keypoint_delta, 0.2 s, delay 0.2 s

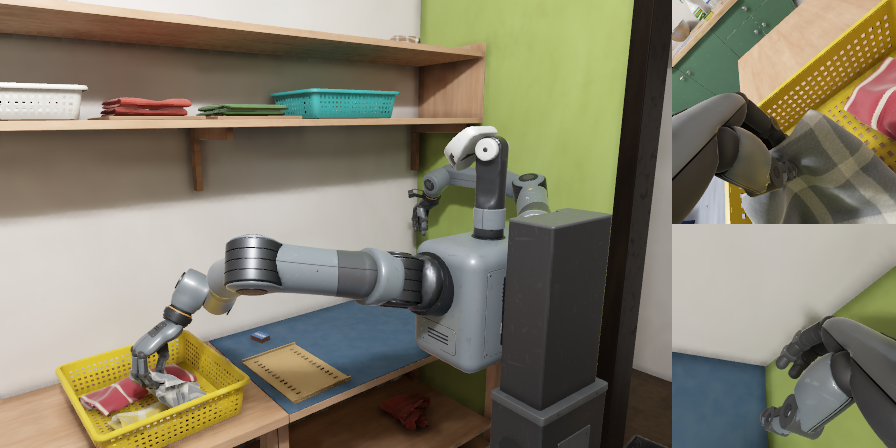R 311 388 1759, 0 100 0, -14 0 99, 45, tips 17 16 124, 26 78 124, 6 78 125, -15 78 121. L -420 551 990, 0 100 -1, 76 1 65, 0, tips 15 -40 123, 24 -57 125, 6 -56 126, -13 -51 121. Base. Camera 663, 0 20 98, 100 2 0

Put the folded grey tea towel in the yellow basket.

R500500500t500500500i501501500m500500500r500500500 L487518488496500497503500503t504481492i499511496m500509496r500500499 B500500500
